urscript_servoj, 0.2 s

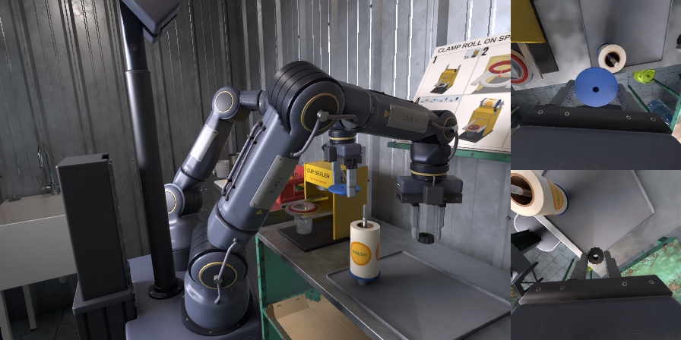R joints 19 21 18 83 -27 77 -49, 482 -331 204, 1 0 -100, 80 -60 1, 30. L joints -47 46 0 60 -15 88 34, 436 -124 265, 3 0 -100, -27 -96 -1, 78. Torso joints 523. Base. Camera -87 -753 493, 39 90 -21, 91 -41 -6
servoj([0.3359, 0.3651, 0.3088, 1.4502, -0.4736, 1.3426, -0.8633]) # right
rq_move(185) # right
servoj([-0.8254, 0.8019, 0.0037, 1.0535, -0.2594, 1.5328, 0.5932]) # left
rq_move(73) # left
set_torso([0.523])
set_base([0.000, 0.000, 0.0000])

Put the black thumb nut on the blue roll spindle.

servoj([0.3732, 0.3108, 0.3343, 1.4523, -0.4571, 1.3916, -1.0600]) # right
rq_move(201) # right
servoj([-0.8283, 0.9526, 0.0094, 0.8417, -0.2477, 1.5998, 0.5846]) # left
rq_move(89) # left
set_base([0.000, 0.000, -0.0002])
